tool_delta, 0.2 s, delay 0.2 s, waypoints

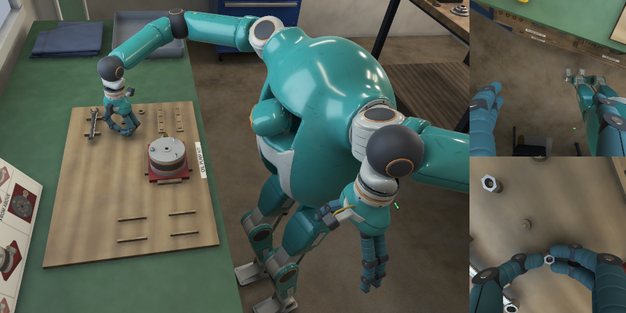R -310 805 918, 0 100 0, 94 0 -35, 7, tips 0 -13 130, 12 11 131, -12 11 131. L 238 557 358, -1 100 -1, -43 0 90, 126, tips 0 75 145, 12 -74 147, -12 -74 147. Base. Camera 822, 5 69 72, 100 -7 0

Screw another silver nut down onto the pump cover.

R499500500500500500493t500502498i500495500m500497499 L500499500500499500500 B500500500
